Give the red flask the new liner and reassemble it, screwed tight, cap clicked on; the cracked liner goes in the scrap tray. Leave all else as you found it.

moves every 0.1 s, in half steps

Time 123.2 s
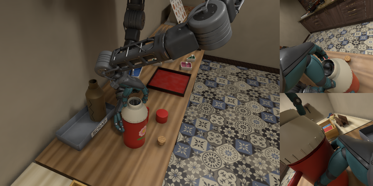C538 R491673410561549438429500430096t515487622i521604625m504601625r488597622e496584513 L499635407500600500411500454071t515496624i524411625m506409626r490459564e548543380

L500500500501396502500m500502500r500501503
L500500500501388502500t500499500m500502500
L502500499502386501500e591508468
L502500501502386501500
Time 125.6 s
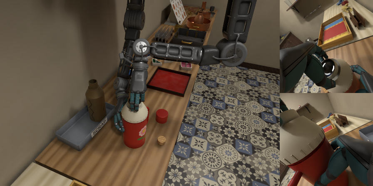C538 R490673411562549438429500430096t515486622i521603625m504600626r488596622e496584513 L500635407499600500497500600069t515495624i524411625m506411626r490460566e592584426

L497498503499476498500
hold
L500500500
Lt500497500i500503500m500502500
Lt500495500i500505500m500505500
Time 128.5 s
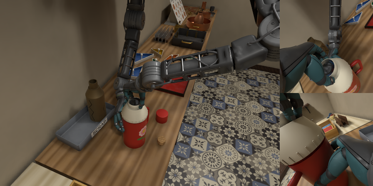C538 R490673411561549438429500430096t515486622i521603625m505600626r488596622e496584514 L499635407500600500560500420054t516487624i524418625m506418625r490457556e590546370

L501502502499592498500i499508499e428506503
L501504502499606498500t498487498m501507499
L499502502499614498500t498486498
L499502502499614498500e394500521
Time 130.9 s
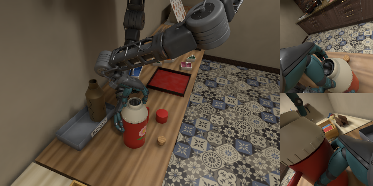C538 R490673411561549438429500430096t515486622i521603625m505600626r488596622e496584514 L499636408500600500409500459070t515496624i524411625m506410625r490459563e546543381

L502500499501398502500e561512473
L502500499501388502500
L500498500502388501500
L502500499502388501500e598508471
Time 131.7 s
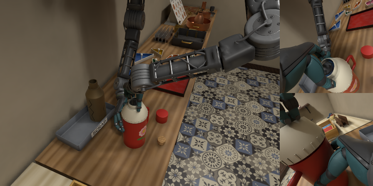C538 R490673411561549438429500430096t516486622i521603625m504600626r488596622e496584513 L499636407501600499544499410070t515496624i523411625m506411625r490459566e581545370

L502500501501412502500
L501500502501422502500e557506505
L501500504502426501500e559522517
L502500506502430501500
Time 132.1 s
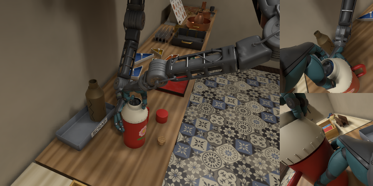C538 R491673411561549438429500430096t516486622i521603625m504600626r488596622e496584514 L499636407501600500582499443070t515496624i523411625m506411625r490459566e594546371

L501498502501432502500
L499500502501426502500
L501502502501418502500
L501502502500412500500
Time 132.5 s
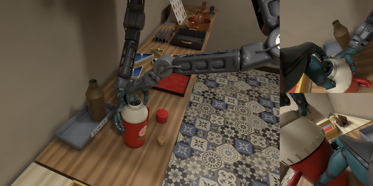C538 R491673411561549438429500430096t516486622i521603625m504600626r488596622e496584514 L500636408500600501600500500070t515496624i523411625m506411625r490459566e604556380

L500500500498402501500
L498500499498392501500
L498500501498386501500
L498500501498384501500e458574609
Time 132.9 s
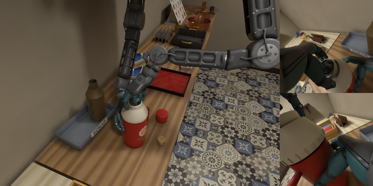C538 R491673411561549438429500430096t516486622i521603625m504600626r488596622e496584514 L499635407500600501571500570070t515496624i523411625m506411625r490459566e606572400

L500500500500384500500
L498500501500390500500
L499500504499404498500
L499500504499424498500e435522564
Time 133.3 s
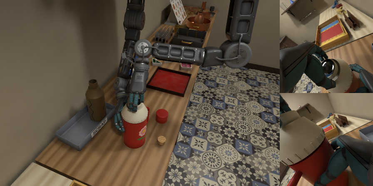C538 R491673411561549438429500430096t516486622i521603625m504600626r488596622e496584513 L500635407499600500505500600070t515496624i523411625m506411625r490459566e593583421

L499500502499458498500
L498500501499486498500
Rt497547501i500468504r500493501
L501500502
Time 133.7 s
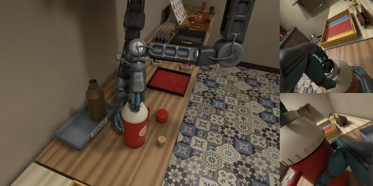C538 R490673411561549438429500430096t515486622i521603625m504600626r488596623e496584513 L499635407500600500492500600070t515496624i523411625m506411625r490459566e588584425

Lt500495500i500505500m500505500
hold
Lt500495500i500505500m500505500
Lt500496500i500505500m500505500
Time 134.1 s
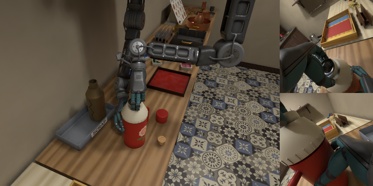C538 R490673411561549438429500430096t515486622i521603625m504600626r488596623e496584513 L500635407500600500493500600060t515491624i523416625m506416625r490459566e588584425

Lt500496500m500505500
Lt500499500i500501500m500500501
Lt500486499i500507500m500506499r500500499
Lt502469494i499515498m500514497r500500497
L499500502500506500500t503459488i498522496m500521494
L500500500500532500500t503464491i498520497m500519495r500500497
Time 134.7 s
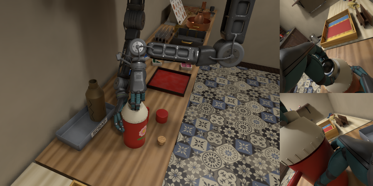C538 R490673411561549438429500430096t515486622i521603625m504600626r488596623e496584513 L499635407500600500494500600053t516485624i523418625m506418625r490459563e589584425

L500500500500562500500t502469492i499519497m500518496r500500497
L501502498500588500500t501476495i499515498m500514497e569470421
L500502500500604500500t500483497i499511499m500511498r500500497
L502502499500612500500t501487499i499508500m500508499e566440392
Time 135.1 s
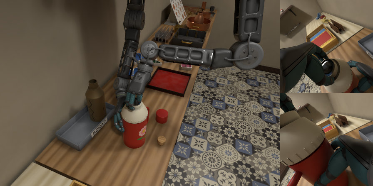C538 R490673411561549438429500430096t515486622i521603625m504600626r488596623e496584514 L499635407500600500550500587053t515487624i523419625m506419625r490459560e601579410

L501502502500614500500t501490499i500506500m500506499r500499497
L502504501500614500500t501492500i500505500m500505500
L501504502502610499500t500493500i500504500m500504500
L502504499502600499500t501489499i500506499m500506499r500499499e484420405
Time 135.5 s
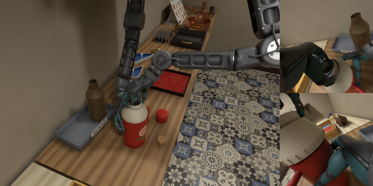C538 R490673411561549438429500430096t515486622i521603625m504600626r488596623e496584514 L499635407500600499595500532054t515488624i524419626m506418625r490458557e607564389

L502504501502592499500t502483498i500509499m500508499
L502502499502584499500t502478497i499510499m500510498
L500502500502576499500t502479497
L499502498499570498500t502481497
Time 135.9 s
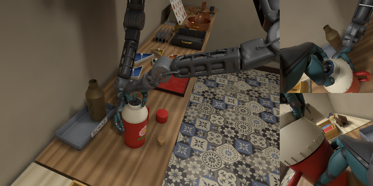C538 R490673411561549438429500430096t515486622i521603625m504600626r488596623e496584513 L499636407500600500592500462053t515487624i523419625m506419625r490457556e599549373

L499502498499568498500t501483498i499509500m500509499
L499504498499570498500t500484498i500508499m500508499r500499499
L500504500499572498500t499485498
L501502502499578498500t498486498m500507499
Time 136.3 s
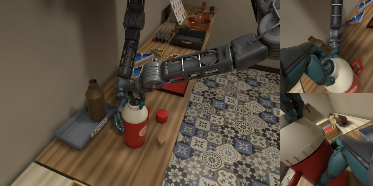C538 R490673411561549438429500430096t515486622i521603625m504600626r488596623e496584513 L499636407500600500563500422054t517487624i524418625m506419625r490457556e588544369

L501504502499592498500e427508506
L501504502499606498500
L501502502499614496500t498486499i499507500
L499502502497616497500e393500526
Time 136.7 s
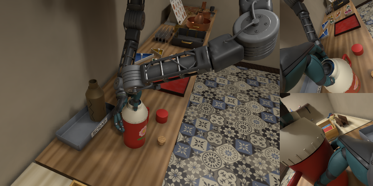C538 R491673411561549438429500430096t515486622i521603625m504600626r488596623e496584514 L499636407499600501496500400054t516488624i524419625m506419625r490456556e572546372

L499502502497616497500
L499504502498616499500
L499504502498614499500t499484498i499509499m501508499e412490535
L499504502498610499500
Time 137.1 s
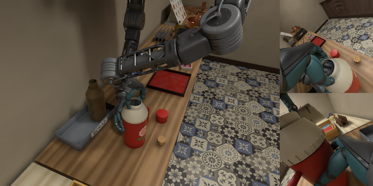C538 R490673411561549438429500430096t515486622i521603625m504600626r488596623e496584513 L499636407499600501424500435054t516488625i524419625m506419625r490456556e553544378

L499504502496598499500t499483497
L499504502496578499500
L499502502498544499500
L499502502498516501500t501485499i499508500m500508499
